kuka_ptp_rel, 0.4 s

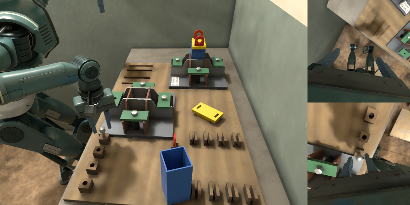R joints 78 112 -88 135 -93 80 -69, 235 -427 82, 1 0 -100, -100 -3 -1, 36. L joints 118 28 -83 101 -61 104 -108, 375 76 326, 0 0 -100, -11 -99 0, 110. Torso joints 323. Base. Camera 227 -968 549, 27 75 -60, 93 -37 -5

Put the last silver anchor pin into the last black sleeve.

R: PTP_REL {A1 -0.45, A2 -0.21, A3 -0.65, A4 -0.13, A5 -0.65, A6 -0.87, A7 -0.11}
